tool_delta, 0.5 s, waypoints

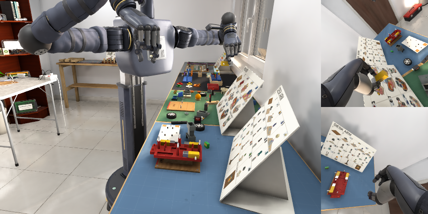R -39 73 642, 0 100 0, 83 0 -56, 16, tips 15 25 124, 15 69 126, 6 44 74, -10 40 66, -22 39 59. L 337 144 1088, 12 99 -2, 17 0 99, 6, tips 17 -33 124, 15 -62 125, 7 -45 62, -10 -43 55, -22 -42 50. Base. Camera 1216, 0 33 94, 100 0 0

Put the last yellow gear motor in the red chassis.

R500500500500500500501t500500500i500500500m500500500l500500500 L546383493500501498494t501486496i502514496m500500501r500501501l500500500 B500500500
